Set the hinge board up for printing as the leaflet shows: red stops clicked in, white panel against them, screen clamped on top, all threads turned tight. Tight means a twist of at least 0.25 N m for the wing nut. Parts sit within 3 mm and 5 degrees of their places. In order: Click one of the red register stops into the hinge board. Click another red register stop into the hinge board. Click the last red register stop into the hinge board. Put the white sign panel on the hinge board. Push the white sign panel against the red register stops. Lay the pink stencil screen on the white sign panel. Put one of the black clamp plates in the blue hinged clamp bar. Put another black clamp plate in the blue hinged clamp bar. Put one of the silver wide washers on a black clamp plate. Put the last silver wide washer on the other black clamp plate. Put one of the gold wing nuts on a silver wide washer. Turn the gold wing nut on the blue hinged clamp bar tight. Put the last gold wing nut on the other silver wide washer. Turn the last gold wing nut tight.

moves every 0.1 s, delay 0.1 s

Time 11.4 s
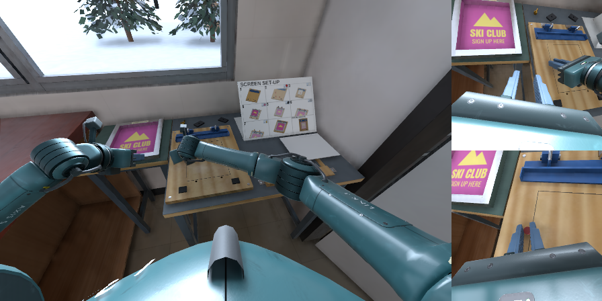C544 R456620367465574557585501552014e543575304 L428593341507569572600500491031e378580248 E500543

R500504500
hold
hold
hold
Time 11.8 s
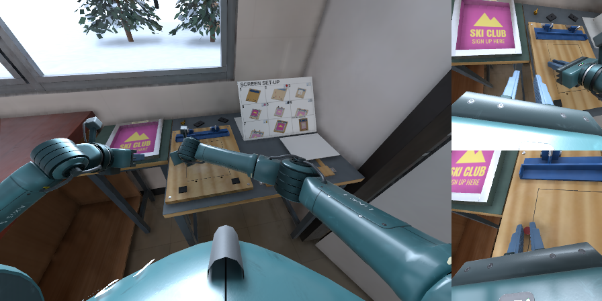C544 R456622367465574557585501552014e543575304 L428593341507569572600500491031e378580248 E500543

R500500500500500500510
hold
hold
hold
R500498501
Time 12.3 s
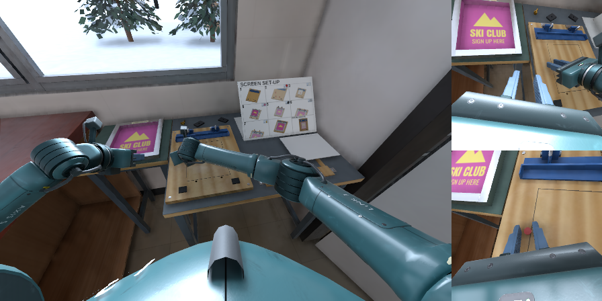C544 R456622367465574557585501552024e543575304 L428593341507569572600500491031e378580248 E500543

R500494501
R500492501499499500500
R500495501
R500498500500500500500
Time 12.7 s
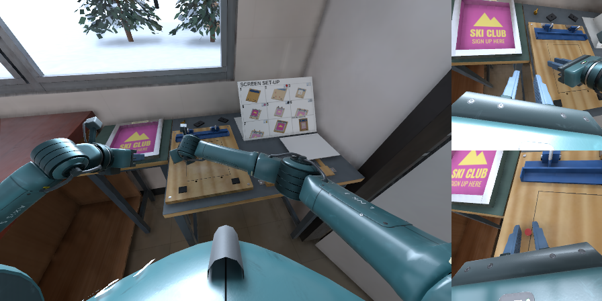C544 R456620368464575556585501553024e543574305 L428593341507569572600500491031e378580248 E500543

hold
R500500500
hold
R500500500500500500476
hold
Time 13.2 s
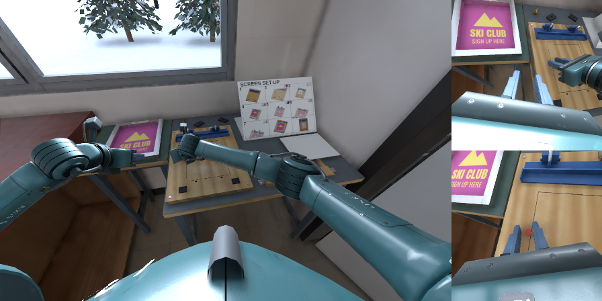C544 R456619368464575556585501553024e543574305 L428593341507569572600500491031e378580248 E500543

hold
hold
hold
hold
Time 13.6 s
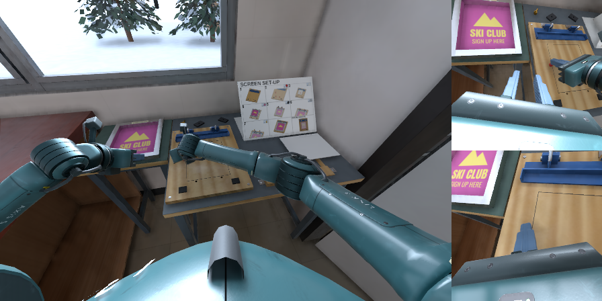C544 R456619368464575556585501553000e543574305 L428593341507569572600500491031e378580248 E500543

R500503500
R500507500
R500509500
R500509500
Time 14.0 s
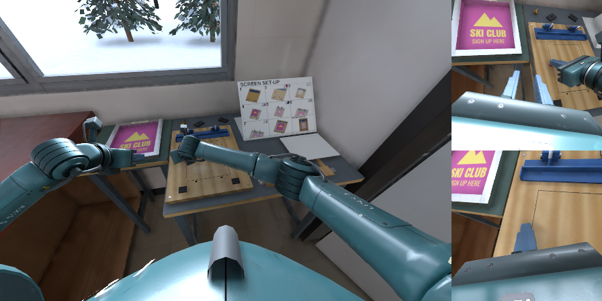C544 R456621368464575556585501553000e543575304 L428593341507569572600500491031e378580248 E500543

R500509500
R500511500
R500512500
R500512500
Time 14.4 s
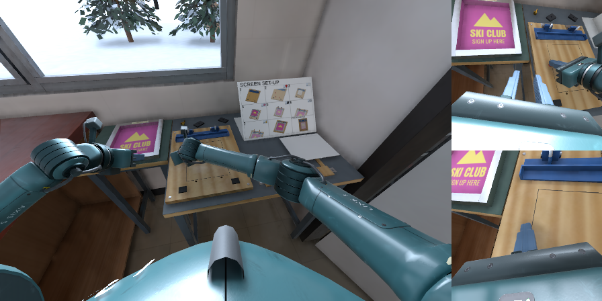C544 R456622368464574557585501553000e543576304 L428593341507569572600500491031e378580248 E500543

R500507500
R500500500
R500496500
hold
L500499500
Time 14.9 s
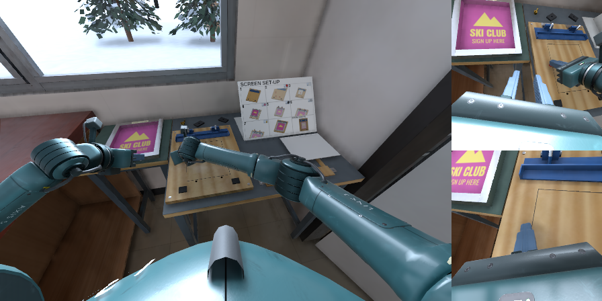C544 R456622367465575556585501553000e543575304 L428593341507569572600500491031e378580248 E500543

hold
hold
R502491499
R507482498500501500510
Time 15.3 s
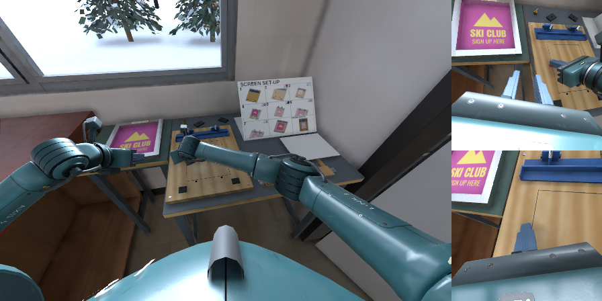C544 R456621367464575556585501553000e543575304 L428593341507569572600500491031e378580248 E500543

R523482494500504500500
R540487489499507500520
R553493486499510500500
R559498484499511500512
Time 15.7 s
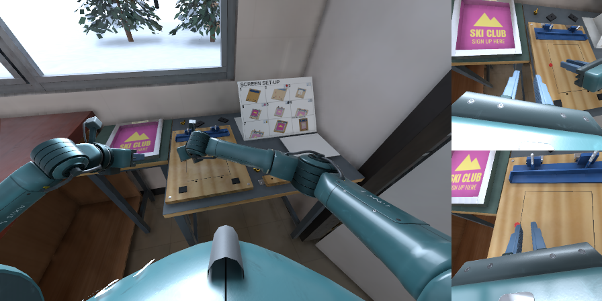C544 R468614364469575559589501546020e554574306 L428593341507569572600499491031e378580248 E500543

R562500483499512500500
R563500483499512499500
R564500482499512499500
R564499482499512500500
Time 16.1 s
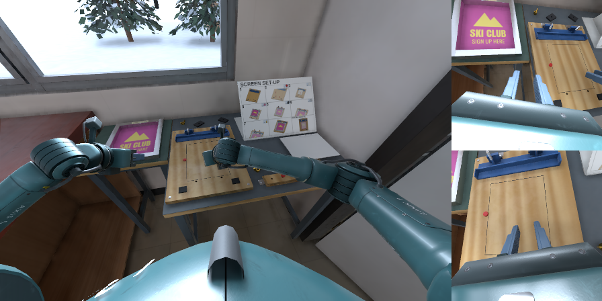C544 R495613357479575562595501531030e576577303 L428593341507569572600499491031e378580248 E500543

R563500482499512500500e549497480
R563500483499512499500
R563500482498512499500
R563500482498512500500
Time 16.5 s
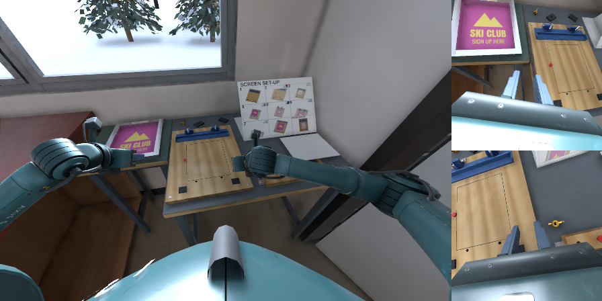C544 R522613349490576564599501513030e597577294 L428593341507569572600500491031e378580248 E500543

R561500483499511500500
R558500484499510500500
R549499486499509500500
R538499489499508500500
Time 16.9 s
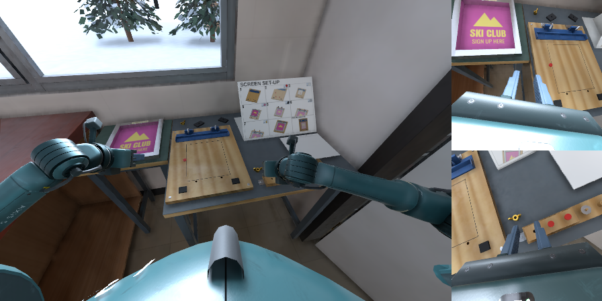C544 R547612342500577564600502498030e615573280 L428593341507569572600500491031e378580248 E500543

R527500492500506499500e517488484
R519500495500503499500
R510500498
hold
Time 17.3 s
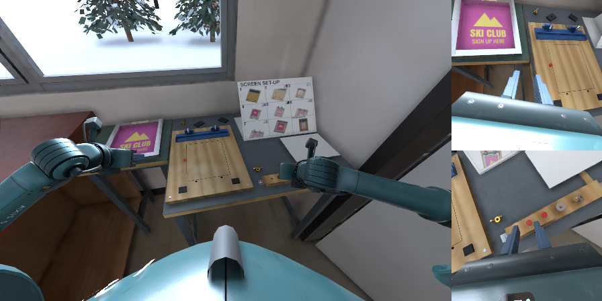C544 R558612339505577563600501491030e623568272 L428593341507569572600500491031e378580248 E500543

hold
R500500500500501500500
hold
hold
hold
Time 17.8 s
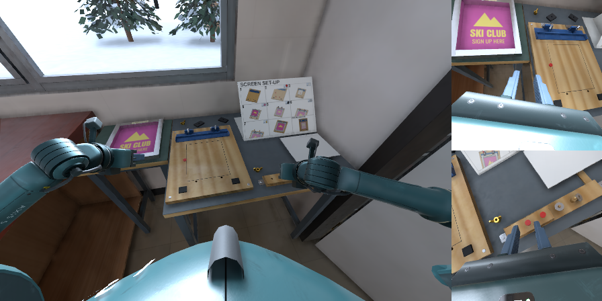C544 R558612339505577563600501490030e623568272 L428593341507569572600500491031e378580248 E500543

R500506506
R501513512
R502518515
R502520515
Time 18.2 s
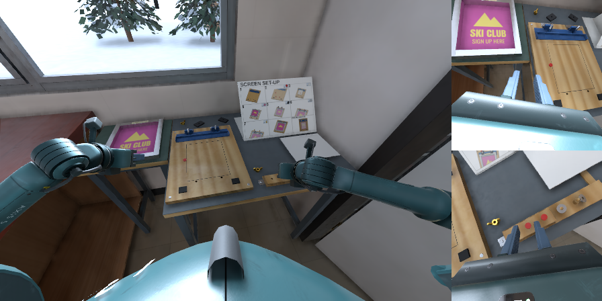C544 R558616342505577563600501490030e622569272 L428593341507569572600500491031e378580248 E500543

R502519510
R501514504
R500508500
hold
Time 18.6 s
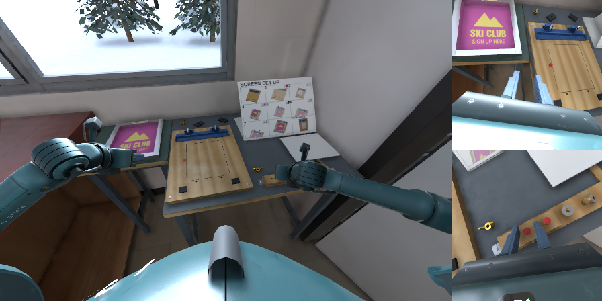C544 R559623346505577563600501490030e621572273 L428593341507569572600500491031e378580248 E500543

hold
R500500500500501499470
hold
R500499500500500500500
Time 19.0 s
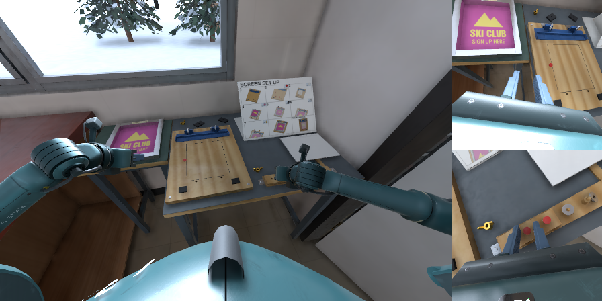C544 R559623346506577563599501489022e620573273 L428593341507569572600500491031e378580248 E500543

hold
R500500500
hold
hold
R500500500
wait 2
R500490500
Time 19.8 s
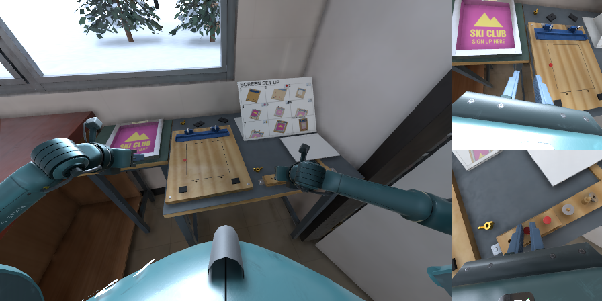C544 R559623346506577563599501490014e620573273 L428593341507569572600500491031e378580248 E500543

R498479500
R489474500500497500500
R476476499500494500500
R458485498500491500500e482503523
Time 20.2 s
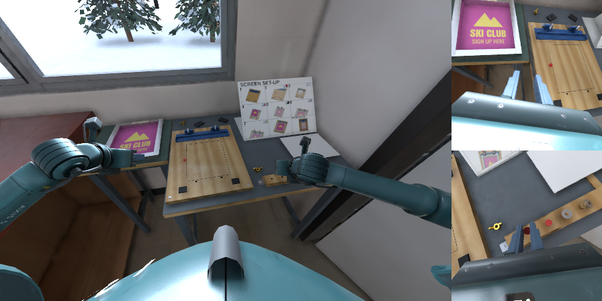C544 R556614346504577564600501493014e620571275 L428593341507569572600500491031e378580248 E500543

R442495497500487500500e472510529
R434501496500485500500e466514530
R433502495500484500500e462513528
R432501495500484501500e460510527
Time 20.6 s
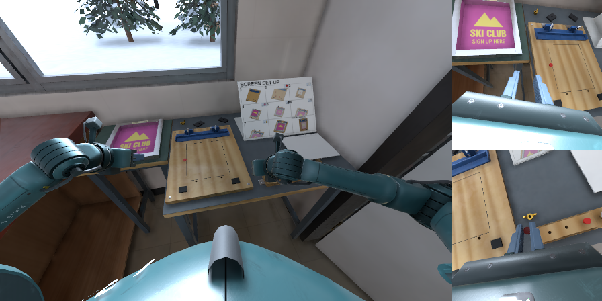C544 R531612344492577563599500512014e609574286 L428593341507569572600500491031e378580248 E500543

R432501495500484501500
R432502495500484501500
R433501495500484500500
R435501495500485500500
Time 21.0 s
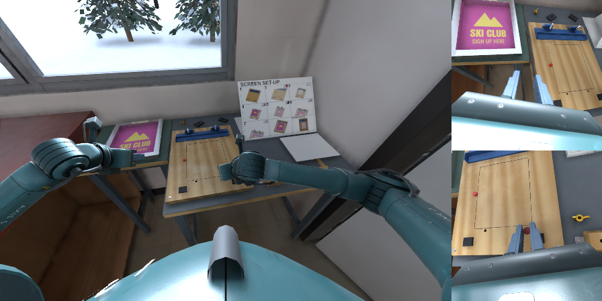C544 R502613342477577559594501535014e591578297 L428593341507569572600500491031e378580248 E500543

R439502494500486501500
R449504495500488501500e465499509
R460506496500490501500
R476509498500494501500
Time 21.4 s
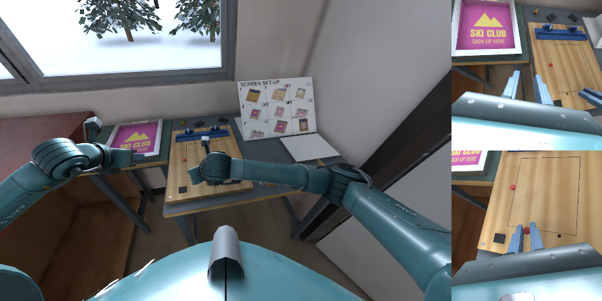C544 R477614340466577554585501553014e572579303 L428593341507569572600500491031e378580248 E500543

R489511499500497500500
R497508500
R499503500
hold
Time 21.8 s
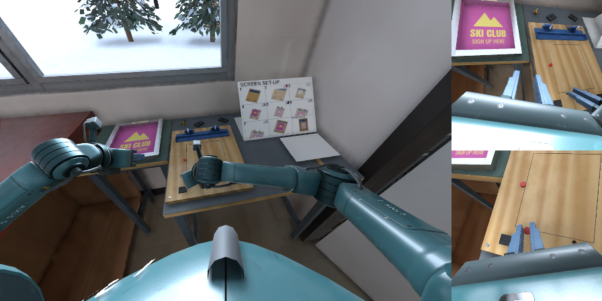C544 R472618339464577552583501556014e567580303 L428593341507569572600500491031e378580248 E500543

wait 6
R500501500
R500503500501500500500
R500504500
R501504500
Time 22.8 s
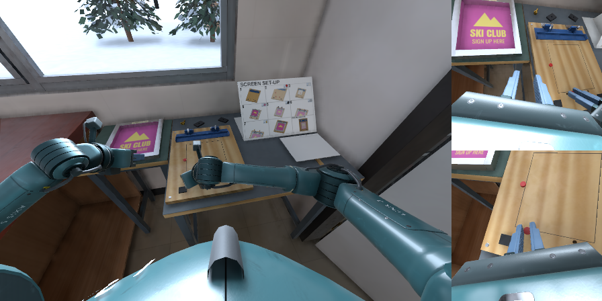C544 R472618339463577553583501556014e567581303 L428593341507569572600500491031e378580248 E500543

R501504500
R500505500
R500504500
R500504499
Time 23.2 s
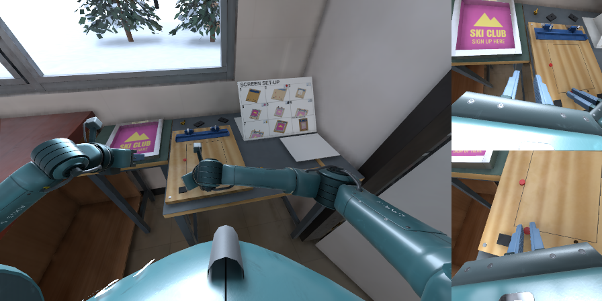C544 R473620339464577553583501556014e567582302 L428593341507569572600500491031e378580248 E500543

R500505500
R500505500
R500504500
hold
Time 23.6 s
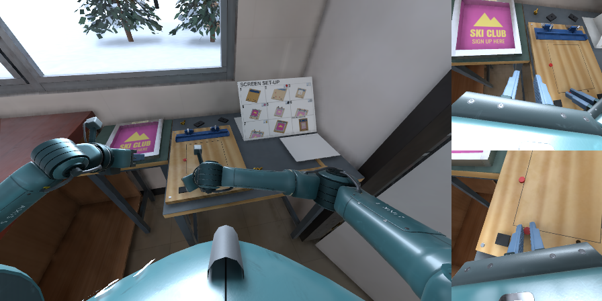C544 R472622339463577553583501556014e567583302 L428593341507569572600500491031e378580248 E500543

hold
hold
R500500500500500500510
hold
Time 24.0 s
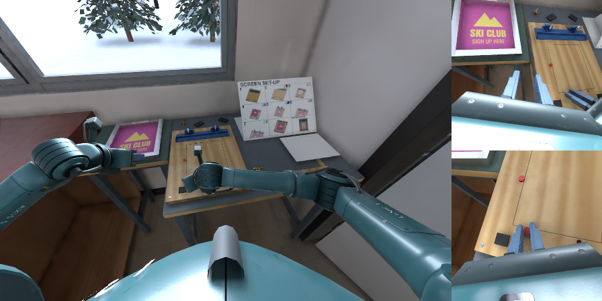C544 R472622339463577553583501556014e567583302 L428593341507569572600500491031e378580248 E500543

hold
hold
R500497500
R499493501
R499491501
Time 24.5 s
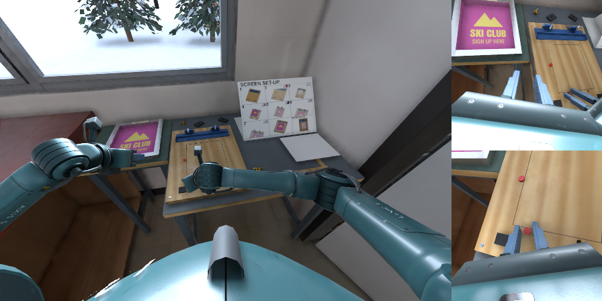C544 R472622339463577553583501556024e567583302 L428593341507569572600500491031e378580248 E500543

R499494500
R500497500
R500499500
hold
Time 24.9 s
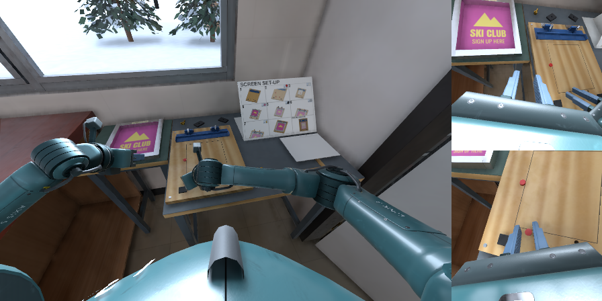C544 R472619339463577553583501556024e567582302 L428593341507569572600500491031e378580248 E500543

R500500500500500500476
hold
hold
hold
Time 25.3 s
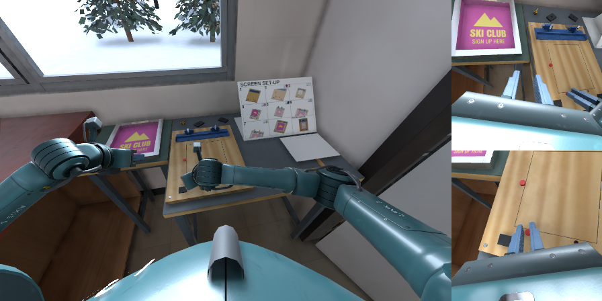C544 R472619339463577553583501556009e567582302 L428593341507569572600500491031e378580248 E500543

hold
hold
R500501500
R500505500
R500509500
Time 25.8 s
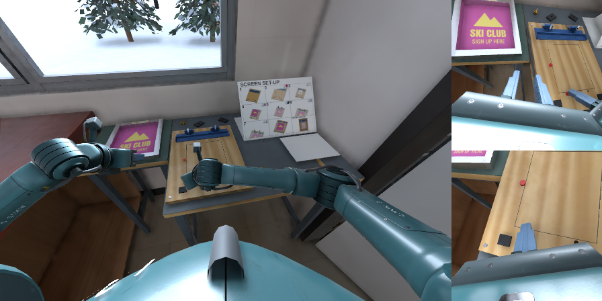C544 R472619339463577553583501556000e567582302 L428593341507569572600500491031e378580248 E500543

R500510500
R500509500
R500510500
R501512500
